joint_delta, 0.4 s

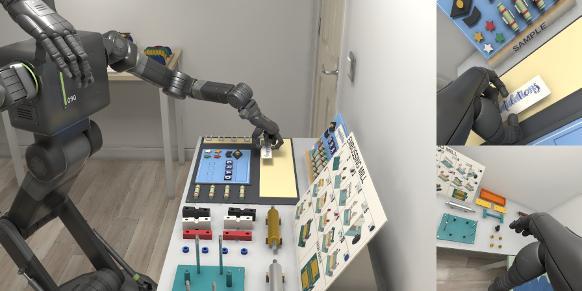R joints 115 58 -54 82 -101 114 -161, 425 -407 549, -1 0 -100, 100 0 -1, 96, tips 15 -12 123, 21 106 124, 4 106 125, -13 107 122, -28 104 102. L joints 25 50 -23 91 32 -69 41, 507 422 30, -4 -2 -100, -93 -38 5, 19, tips 17 -23 107, 17 -69 108, 6 -45 63, -10 -42 56, -22 -42 51. Torso joints 348. Base. Camera 1080 -1048 818, -42 80 -44, 89 45 -2

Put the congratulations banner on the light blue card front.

L467440460627399405612484t500489496i502513494m500500500r500501500l500500500
